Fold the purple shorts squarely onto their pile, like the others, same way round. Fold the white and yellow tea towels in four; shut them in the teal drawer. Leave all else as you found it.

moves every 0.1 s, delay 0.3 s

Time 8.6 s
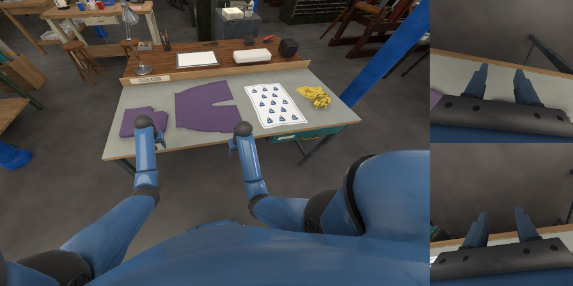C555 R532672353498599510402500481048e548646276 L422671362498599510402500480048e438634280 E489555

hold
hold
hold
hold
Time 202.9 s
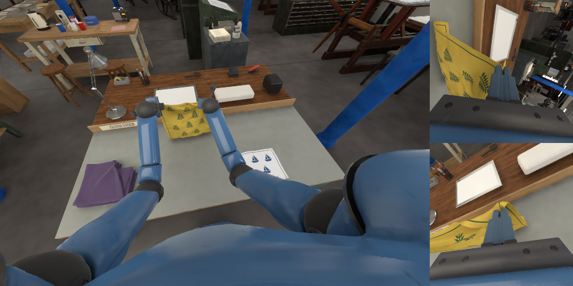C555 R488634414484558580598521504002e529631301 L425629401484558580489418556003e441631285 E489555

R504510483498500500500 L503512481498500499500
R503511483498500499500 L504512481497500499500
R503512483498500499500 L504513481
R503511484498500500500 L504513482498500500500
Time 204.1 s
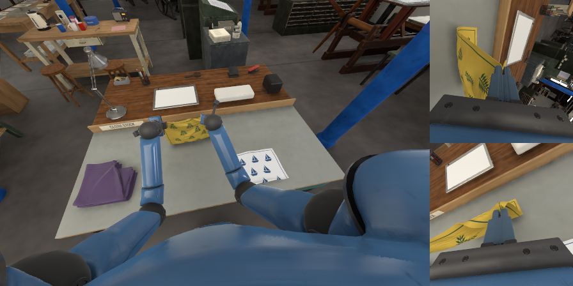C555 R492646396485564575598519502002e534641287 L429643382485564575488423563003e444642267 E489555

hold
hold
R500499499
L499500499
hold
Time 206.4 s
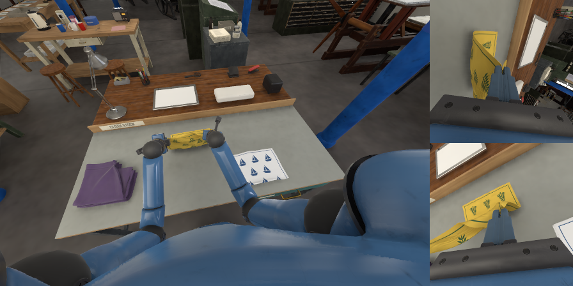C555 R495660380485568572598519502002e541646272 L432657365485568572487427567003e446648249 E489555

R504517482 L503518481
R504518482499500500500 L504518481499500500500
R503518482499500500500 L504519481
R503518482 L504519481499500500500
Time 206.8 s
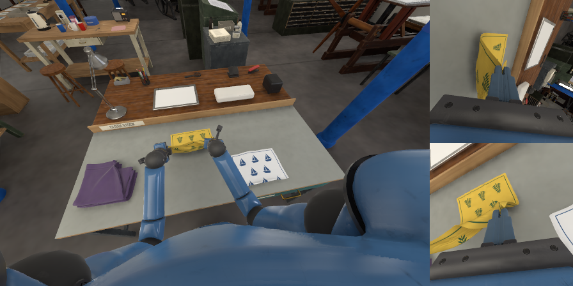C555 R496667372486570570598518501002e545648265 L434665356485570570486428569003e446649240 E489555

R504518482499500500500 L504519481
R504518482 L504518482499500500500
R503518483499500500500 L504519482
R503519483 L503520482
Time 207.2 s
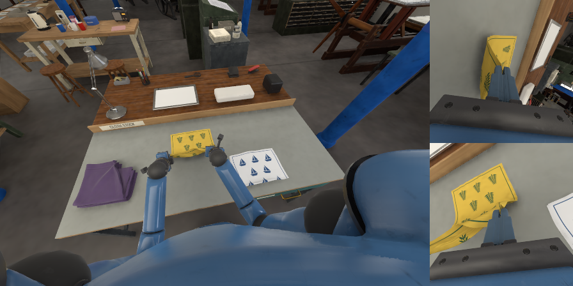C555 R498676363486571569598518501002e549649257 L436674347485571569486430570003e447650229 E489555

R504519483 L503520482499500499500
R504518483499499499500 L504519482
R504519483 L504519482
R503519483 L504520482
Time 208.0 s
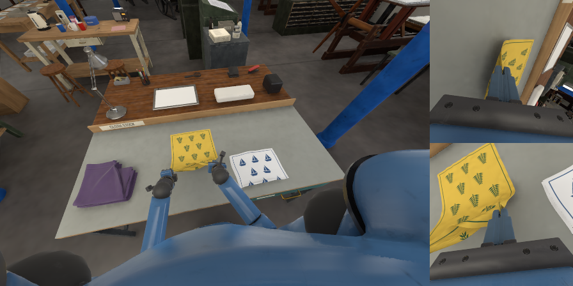C555 R501693348486572568598518501002e558649245 L439692331486572568486431571003e447648212 E489555

R503520485499500500500 L503521484
R503520485 L504521484499500500500
R503521485 L503521485
R503521486 L503522485
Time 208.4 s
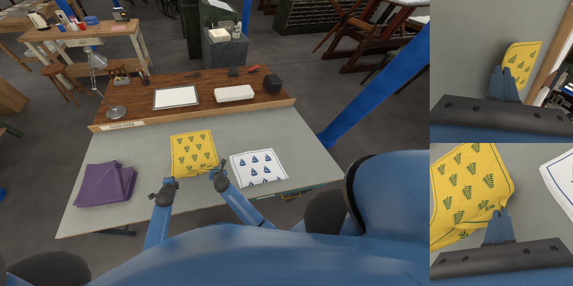C555 R503701342486573567598518501002e562649241 L440700324486573567486432572003e446646206 E489555

R503521486499500500500 L503522485
R503521486 L503522486499500499500
R502521487 L503522486
R502521488 L503522486
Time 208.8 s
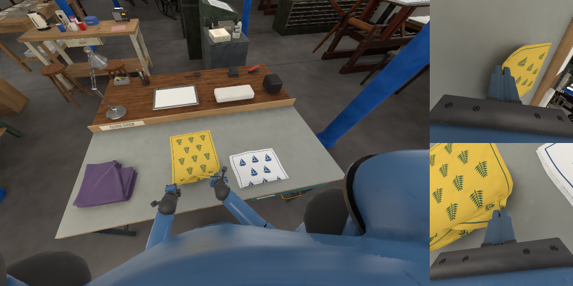C555 R504712334486573567598518501002e565648239 L442711317486574566486432572003e445645202 E489555

R502518490 L502519489
R502514492 L501514492
R501510495 L501509495
R501506497 L501506497
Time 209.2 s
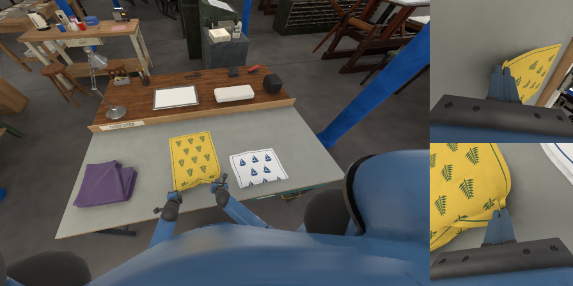C555 R505721329487574566598518501002e566648239 L443721311486574566485433573003e444644200 E489555

R500502499
L500501500
L500500500
hold
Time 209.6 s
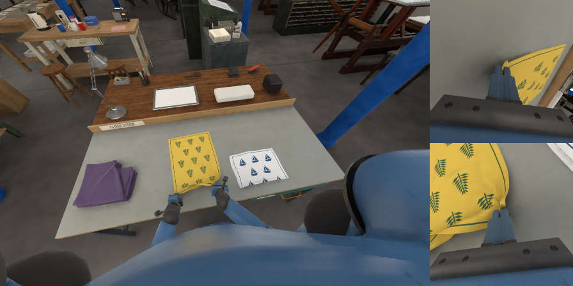C555 R505725327486574566598518501002e567648239 L443725309486574566485433573003e444644200 E489555

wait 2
R501500500
R502500499
R503500499499500500500
R503500498 L500500499
R504500498499500499500 L500501499
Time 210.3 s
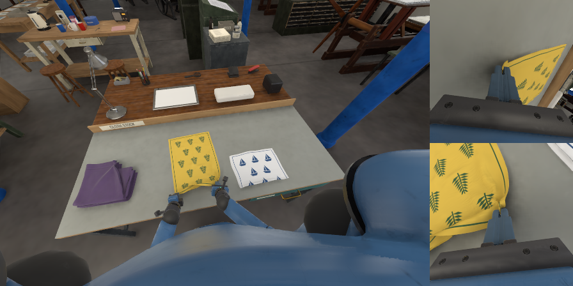C555 R505725327486574566598518501002e567648239 L443725309486574566485433573003e444644200 E489555

R506500497499500499500
R506500498
R505500498499500500500
R504500498 L500500499
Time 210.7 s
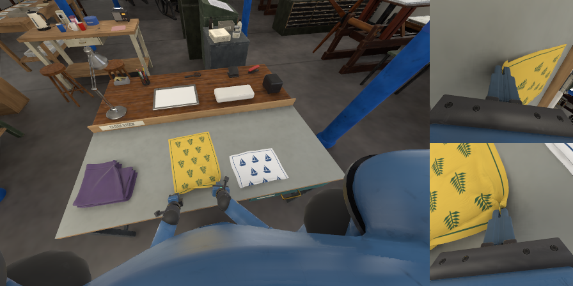C555 R507725326487575565598517500002e567647238 L443725309486574566485433573003e444644200 E489555

R503500498499500499500
R502500499498501499500
R502500499499501500510 L500500500500501500505
R501500500500500500506
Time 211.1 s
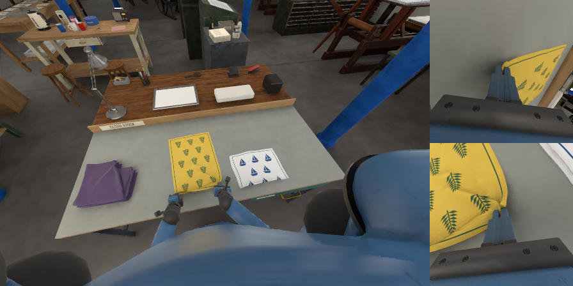C555 R509725325487576564599517500002e568647236 L443725308486574566485433573003e443644200 E489555

R500500500500500500509 L500499500500500500508
hold
R500500500500500500505 L500498500500500500513
hold
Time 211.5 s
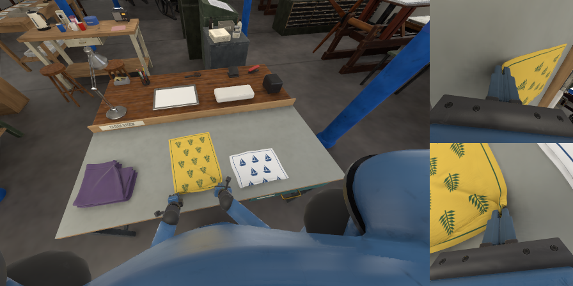C555 R510725325488577563599516499012e568647236 L443725308487574566486433573003e444644199 E489555

R500499500500500500505 L500498500500500500516
hold
hold
L500499500
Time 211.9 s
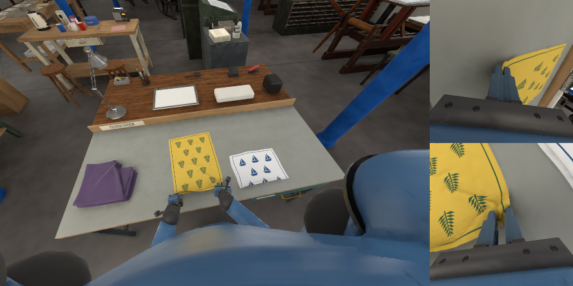C555 R510725325488577563599516499017e568647236 L443725308487574566486433573003e444644199 E489555

R500500500500500500505
R500500499 L500499499
R500500499500500500504
L501499499500500500503
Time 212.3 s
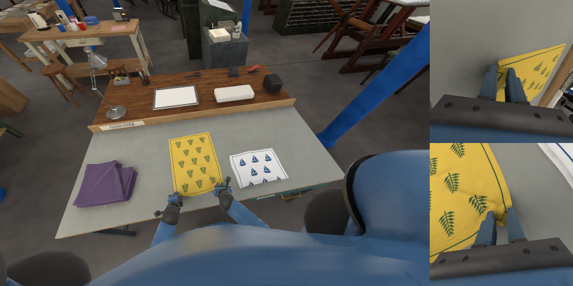C555 R510725325488577563599516499022e568647236 L443724308487574566486433573019e444644199 E489555

R500499499500500500503
L500499499
R501499498 L500499498
R501499496499500500500 L501500495499500500500
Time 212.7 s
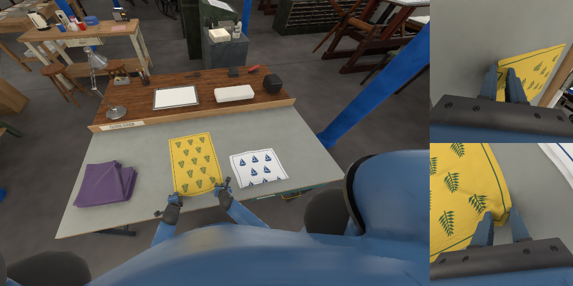C555 R510725325488577563599516499031e568647236 L443724308487574566486433573019e443644199 E489555

R501499495 L501500493
R502500494 L501500492
R502500492 L502501491
R502499492499500500500 L502500491499500500500
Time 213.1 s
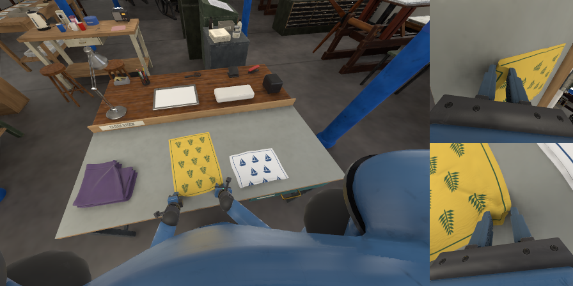C555 R510725323488577563599516499034e569647235 L444724307487575565486433573022e443643198 E489555

R503499493 L502500491
R502499493499500500500 L502500492
R502498493 L501500493499500500500
R502497494499500499500 L501499493
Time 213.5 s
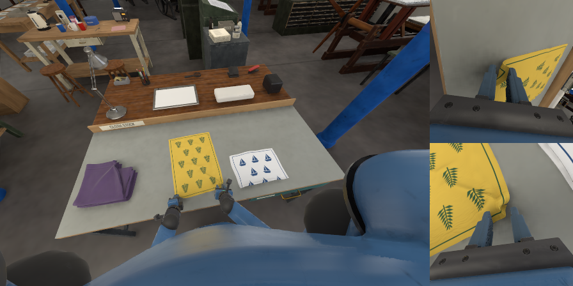C555 R511725321488577562599516499034e571646234 L444724304487575565486434574022e442642195 E489555

R502497494498500499500 L502498493499500499500
R502497494 L502498493498500499500
R502496495499500500500 L501497495
R501495497498500500500 L501497497498500500500
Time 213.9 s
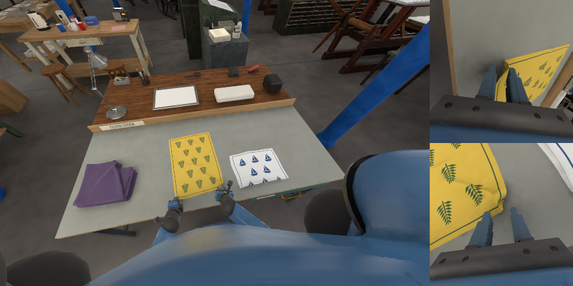C555 R512724317489578561599516499034e574645233 L445724300487576564486435575022e440641193 E489555

R500495498498500500500 L501496498
R500494499498501500500 L500495499497500499500
R500493499497502501500 L499494499496500499500
R500492500496502501500 L500493500496499499500
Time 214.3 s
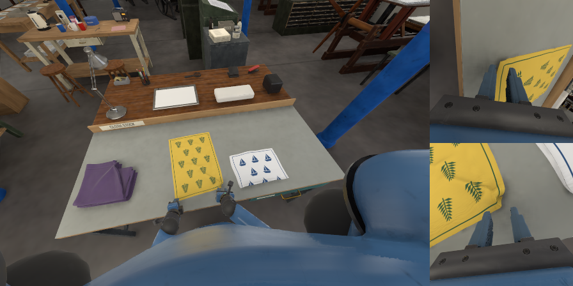C555 R513722315489580559599515498034e575645232 L446723297488578562485437576022e439640192 E489555

R500491500496502500500 L500491500496500500500
R500490500497502500500 L500489501496500500500
R500489500497502501500 L499488501496500499500
R500488501497502501500 L499487501496500499500
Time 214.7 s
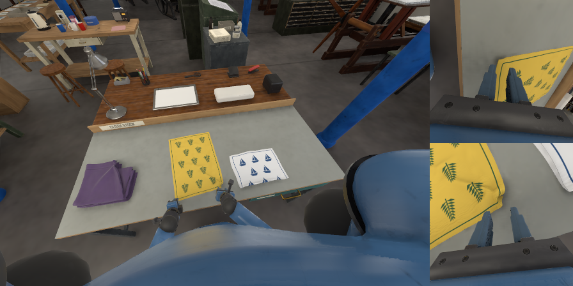C555 R513719315489583555599516495034e575644231 L446720297488581558484441579022e440640191 E489555

R500488502497501500500 L499487502497500499500
R500489502497501500500 L499488502497500499500
R499491502 L499490502
R499494501499501500500 L499493502498500500500
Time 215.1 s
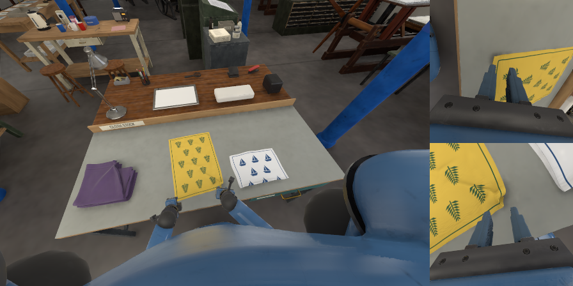C555 R513714315490585552598517492034e574644231 L445715297489584552484446583022e442640191 E489555

R500496501 L499495502
R500498501
hold
hold
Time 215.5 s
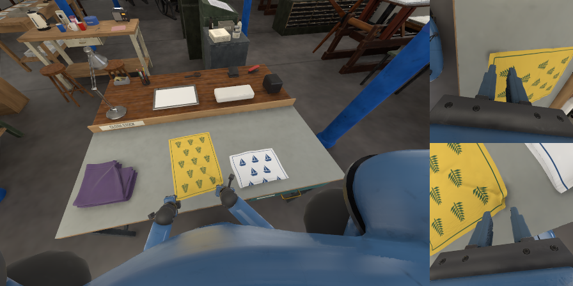C555 R513710316491587549598516490034e573645231 L445710298490586549483450585022e443641192 E489555

R500499502499501501500 L500499501
R499498505499503501500 L499498504499500500503
R498496509498505501500 L498496509498500499500
R497494513496507502503 L496495514497500499504
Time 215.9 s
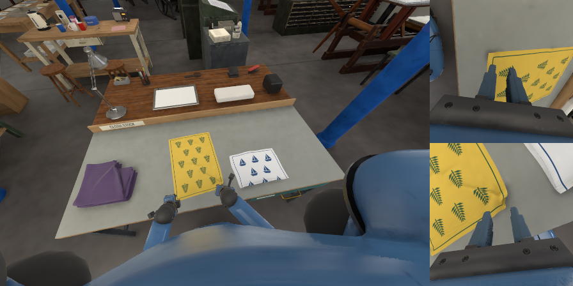C555 R513710316491587549598517489034e573645231 L445710299490587549483450585022e443641192 E489555

R497492518495510503500 L495493520495499499500
R496491522494512504500 L494491523494499499500
R496491523494512504500 L494490524495499498500
R495490523494512504500 L494491524495499498505
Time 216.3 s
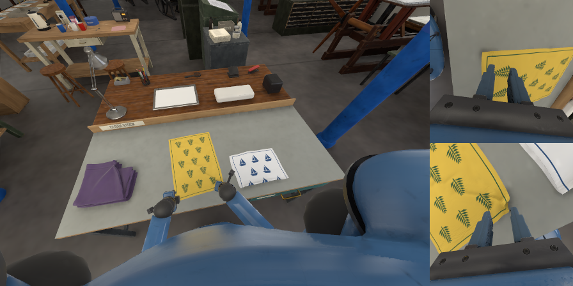C555 R512708321492589546596519480034e569646233 L443708303491588546482453587026e445643197 E489555

R495490523494513504500 L494492524494500499500
R495492523494513504503 L494492523494500499500
R495493523493512504500 L494492523495499499500
R495493523493512504500 L495492524495499499504
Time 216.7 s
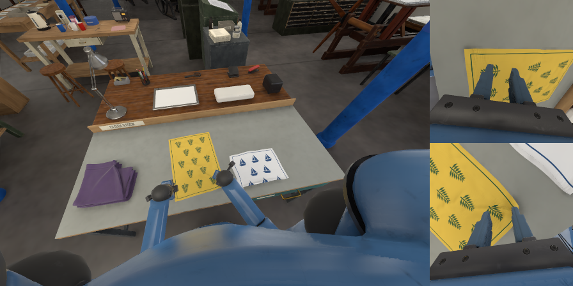C555 R510704331494592538589522460037e560649241 L441704314492592538480461590031e447647210 E489555

R495493523494513504500 L495493523494499499500
R495493523494513504500 L494494523494499498500
R495494523494512503500 L494495523495499498500
R495495523494512502503 L494495523495500499504
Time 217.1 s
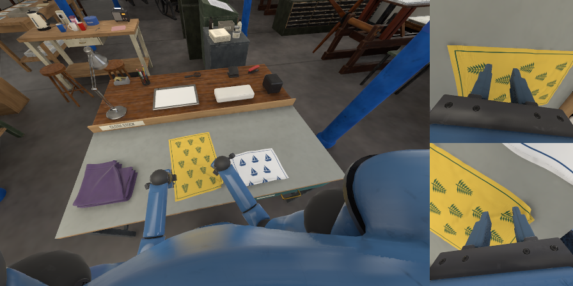C555 R508701341495595530578522441040e552650253 L439701325494595530479469593035e447649225 E489555

R495495523495512502500 L495495523495500499500
R495495523495512501500 L495495523495499499500
R495495524495513501500 L494495523496499499500
R495496524496513501500 L494496523496500499504
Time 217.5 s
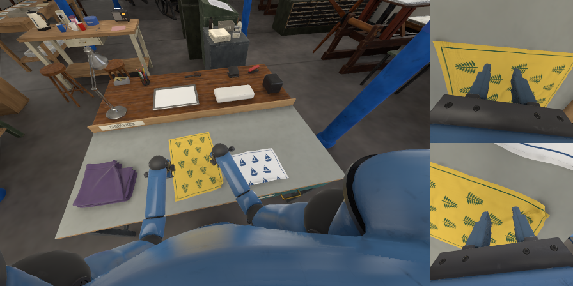C555 R506698350496597522566520427040e545648266 L436699334496597523478477595039e446649241 E489555

R495496523495512501500 L494496523495500499500
R495496524495512501500 L495496523495499499500
R495496524495512501500 L495496523496499499500
R495497523495512501503 L495497522496500499503
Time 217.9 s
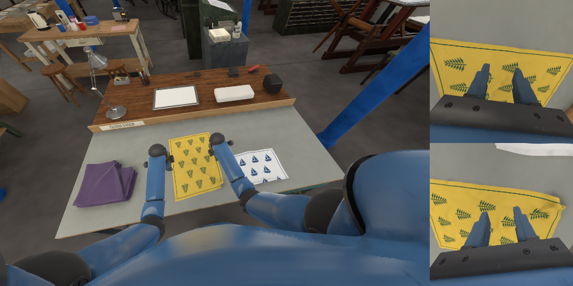C555 R503697362498599515548514413043e539644279 L433697345497599515476485596043e444646255 E489555

R495498520496510500500 L496498518496500500500
R496498515498508500500 L496498514497500500500
R498498509499505501500 L498498509
R499499505499503501500 L499498505
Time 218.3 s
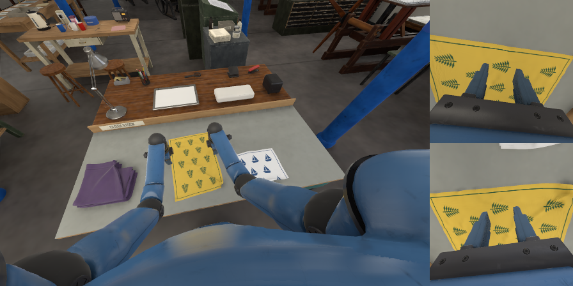C555 R501695373498600507531507405043e534637293 L431695355499600508476492597046e442641270 E489555

L500499501500500500500
hold
hold
hold
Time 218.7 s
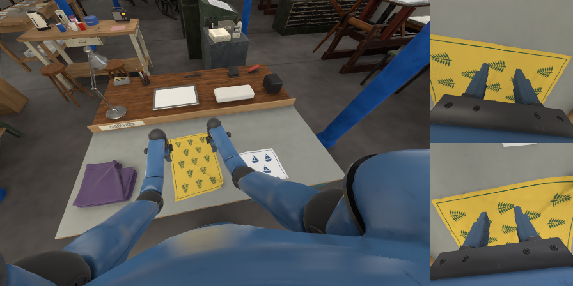C555 R500695377498600505524505403046e532633300 L430695359499600505476494597046e441637276 E489555

hold
L500500500
hold
hold
R500500500 L500500500
